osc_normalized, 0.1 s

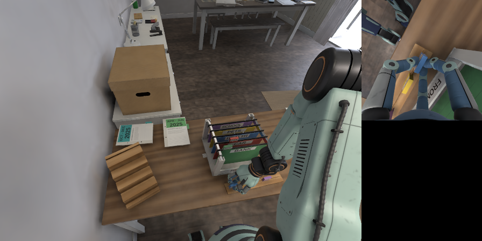R 239 -88 781, -2 34 -94, 100 5 0, 4, tips 0 -13 145, 6 7 142, -5 7 143. Base. Camera 47 198 1538, 63 -10 -77, -16 -99 0

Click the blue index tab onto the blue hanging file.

[-0.003, 0.000, 0.042, 0.000, 0.000, 0.000, 0.70, 0.000, 0.000, 0.000, 0.000, 0.000, 0.000, 0.000, 0.000, 0.000, 0.000, 0.000, 0.000]
